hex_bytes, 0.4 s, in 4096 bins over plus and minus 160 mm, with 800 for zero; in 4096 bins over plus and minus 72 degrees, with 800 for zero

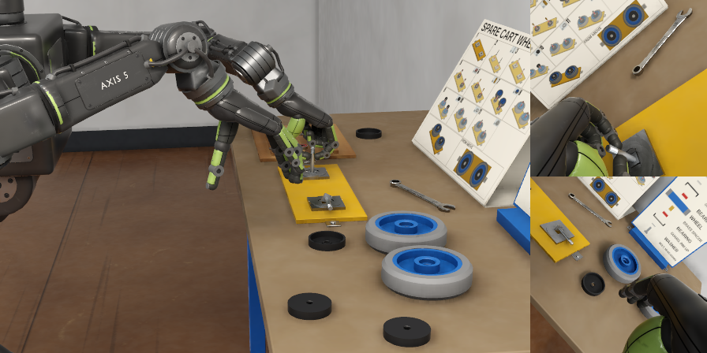R -25 380 1173, 0 100 -1, 94 0 34, 96, tips 15 -12 123, 21 106 124, 4 106 125, -13 107 122, -28 104 102. L 84 482 1578, 3 100 2, -99 3 -14, 0, tips 18 -34 106, 19 -55 109, 7 -44 66, -10 -42 59, -21 -41 53. Base. Camera 508, -1 31 95, 100 2 0

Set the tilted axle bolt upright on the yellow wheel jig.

800800800800800800000800800800800800800800800800800800800800800800800800800800800800E1B7FE8368047EB7948007F480184C8018008187FB81A827800800800
